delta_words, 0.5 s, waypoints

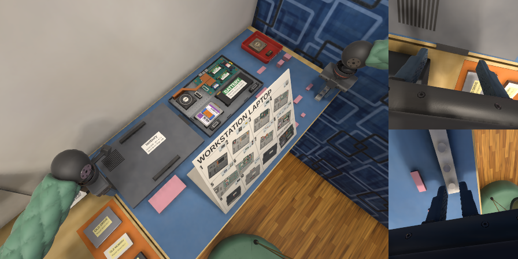R 519 752 517, 0 100 0, 71 0 -71, 21. L -319 725 144, 0 100 0, 71 0 -70, 80. Base. Camera 793, -2 90 43, 100 2 0

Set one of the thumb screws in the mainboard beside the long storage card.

R left 1 down 14 away 1 tipaway 0 L down 1 B500500500
